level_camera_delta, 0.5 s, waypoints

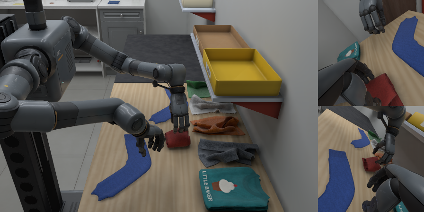R -37 668 814, 1 100 0, 57 0 82, 31, tips 17 23 123, 26 71 125, 6 71 124, -15 71 121. L 72 697 1009, -3 100 9, -22 -9 97, 46, tips 17 -15 124, 26 -78 125, 6 -78 125, -15 -79 121. Base. Camera 782, 0 51 86, 100 0 0

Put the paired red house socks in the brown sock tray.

R500500500500500500501t500500500i500500500m500501500r500500500 L511518460501518500501t500500500i500500500m500500500r500500500 B500500500
